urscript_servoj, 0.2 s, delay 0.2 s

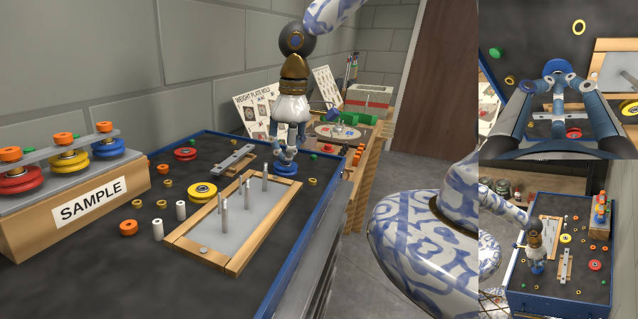R joints 35 17 39 121 -15 46 -47, 432 -4 38, 1 0 -100, 50 87 0, 0, tips 0 -7 147, 7 4 147, -6 4 148. Torso joints 573. Base. Camera 234 569 295, 45 -79 -41, -87 -50 1
servoj([0.6142, 0.3016, 0.6851, 2.1128, -0.2641, 0.8044, -0.8153])
rq_move(255)
set_thumb([0.000, -0.007, 0.147])
set_index([0.007, 0.004, 0.147])
set_middle([-0.006, 0.004, 0.148])
set_torso([0.573])
set_base([0.000, 0.000, 0.0000])

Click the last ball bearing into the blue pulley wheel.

servoj([0.6134, 0.3538, 0.6945, 2.1210, -0.3257, 0.7689, -0.7609])
rq_move(254)
set_thumb([0.000, 0.006, 0.141])
set_index([-0.009, -0.005, 0.137])
set_middle([0.010, -0.006, 0.137])
set_base([0.000, 0.000, 0.0002])
